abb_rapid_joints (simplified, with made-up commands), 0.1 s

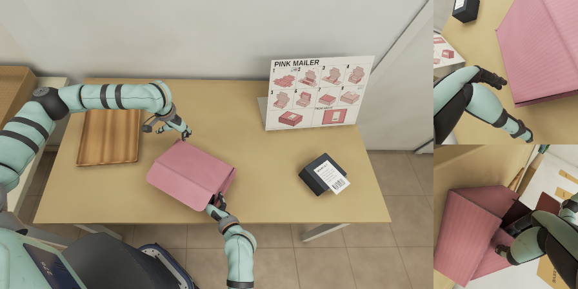R joints 24 31 -31 101 95 -44 -114, 489 -40 100, 81 45 -37, -49 87 0, 0, tips 13 35 102, 17 45 104, 4 45 104. L joints 68 55 -54 94 106 -97 29, 514 202 181, -19 35 -92, -60 70 39, 81, tips 12 8 104, 18 -85 106, 3 -87 105. Torso joints 282. Base. Camera 273 -190 897, 39 31 -87, 67 -74 4
T_ROB_R: MoveAbsJ [23.9,31.4,-31.5,101.3,94.8,-44.3,-113.5], v10, fine, tool0;
T_ROB_R: g_MoveTo 0.0;
T_ROB_R: Set_thumb [13.0,35.2,102.1];
T_ROB_R: Set_index [17.3,44.9,103.6];
T_ROB_R: Set_middle [4.1,45.3,103.7];
T_ROB_L: MoveAbsJ [67.6,54.7,-54.4,94.3,105.8,-97.5,28.6], v10, fine, tool0;
T_ROB_L: g_MoveTo 80.6;
T_ROB_L: Set_thumb [12.5,8.1,104.0];
T_ROB_L: Set_index [17.8,-85.1,105.6];
T_ROB_L: Set_middle [3.4,-86.8,105.4];
Set_torso [281.9];
Set_base [0.0,0.0,0.0];

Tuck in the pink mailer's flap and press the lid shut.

T_ROB_R: MoveAbsJ [24.0,31.4,-31.6,101.1,94.8,-44.4,-113.3], v10, fine, tool0;
T_ROB_R: Set_thumb [16.1,51.5,94.9];
T_ROB_R: Set_index [16.2,24.1,90.8];
T_ROB_R: Set_middle [4.1,41.9,102.2];
T_ROB_L: MoveAbsJ [72.4,45.9,-58.5,81.4,105.6,-100.0,33.3], v600, fine, tool0;
T_ROB_L: Set_thumb [12.5,8.8,103.8];
T_ROB_L: Set_index [17.8,-87.1,104.8];
T_ROB_L: Set_middle [3.5,-86.4,105.3];
